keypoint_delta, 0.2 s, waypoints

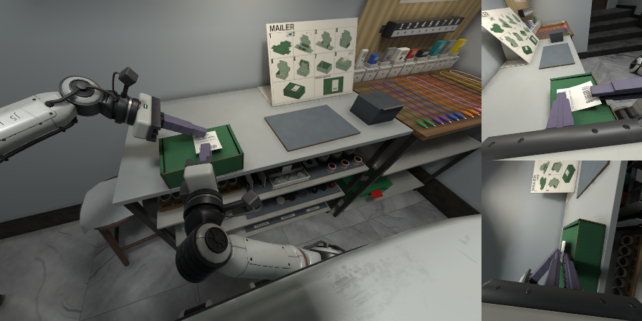R -90 317 309, -15 20 97, 7 98 -20, 9. L -116 319 388, 78 57 26, 32 0 -95, 0. Base. Head -18 49. Camera 407, 0 76 66, 100 0 0

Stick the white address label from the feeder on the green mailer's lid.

R509495481496468505500528495 L501504499498502498498502498 B500500500 E503499
